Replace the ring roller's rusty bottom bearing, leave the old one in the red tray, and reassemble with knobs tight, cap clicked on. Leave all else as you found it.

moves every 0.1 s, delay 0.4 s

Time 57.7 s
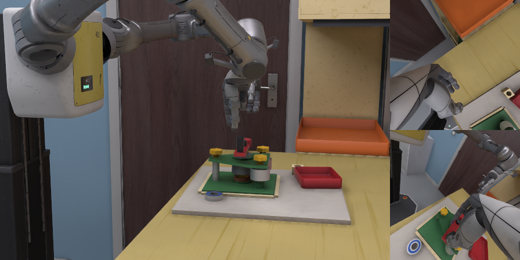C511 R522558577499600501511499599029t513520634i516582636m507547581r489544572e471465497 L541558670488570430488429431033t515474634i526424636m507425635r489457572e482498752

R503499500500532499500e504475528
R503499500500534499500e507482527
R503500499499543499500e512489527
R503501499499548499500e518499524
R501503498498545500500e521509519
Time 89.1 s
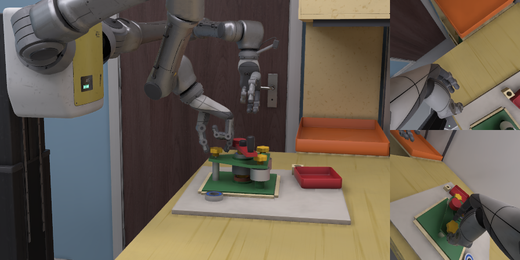C511 R512578598502600500599498510020t514525634i517575636m507547580r489543571e493469529 L541559670488570430488429431033t515474634i526424636m507425635r489457572e483498752

Rt501507499i501495498
Rt501512498i501491497m500500497r500500498
R498499499500491500500t501515497i501488496r500500497e496499493
R498499500500473500500t501513497m500500496r500500497e490500476
R498499500501456500500t501513498i502488497m500500497r500500497e483501463
R498499499501446500500t501512498m500500497r500500497
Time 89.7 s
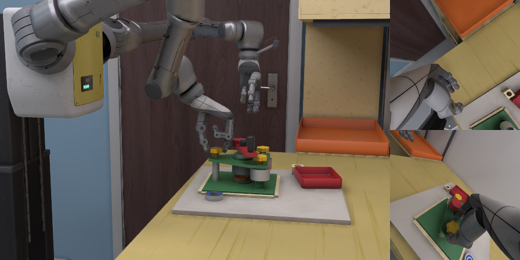C511 R513578598502600500599498510016t515526634i517570636m507547580r489543571e493469529 L541559670488570430488429431033t515474634i526424636m507425635r489457572e483498752

R498499499501442500500t501513497i502489497m500500497r500500497
R498499500501441500500t501512497m500500497r500501497
R498499499501441500500t501512497m500500497r500501497
R499500499501440501500t501512497m500500497r500501497
R499500499500440501500t501512497m500500497e515520511
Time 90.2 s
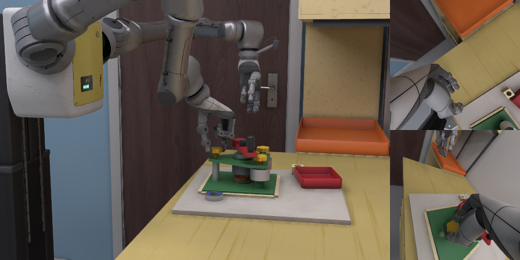C511 R512578599502600501573498569015t515527634i516570636m507547575r489543566e486469514 L541558669488570430488429431033t515474634i526424636m507425635r489457572e483498752

R499499499500441501500t501512498m500500497r500501498
R499499499500443501500t501512498m500501498
R499499499500446501500t501512498r500502499
R499498499500451501500t501512497i502487496m500501499
R499498500499457501500t500511497e517505541
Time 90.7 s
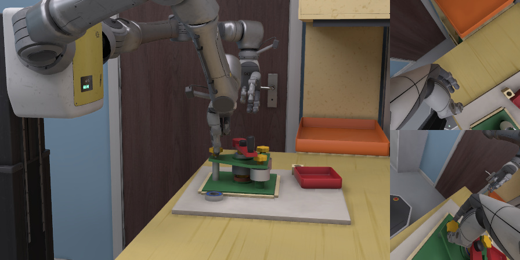C511 R512578598501600502475499597015t515528634i517570636m507547570r489545562e489477515 L541558670489570430488429430033t515474634i526424636m507425635r489457572e482498752

R499497500499462500500t500511497
R499497500499463500500t500511497
R499497500500463500500t500511498
R499497500500464500500t500511498
R499497500499473500500t500511498
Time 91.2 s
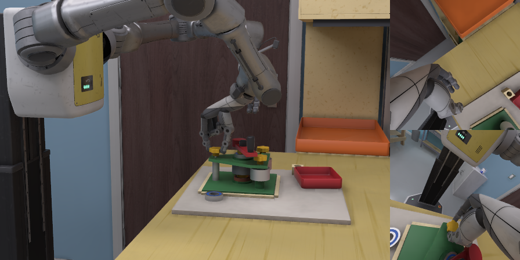C511 R512578598498600501409498542015t515528634i517570636m507548568r489547560e498480533 L541559670488570430488429430033t515474634i526424636m507425635r489457572e483498752

R499497500499486500500t500511497
Rt500511497
Rt500511497
Rt500511497
R499497500500490500500t500511497e501497511
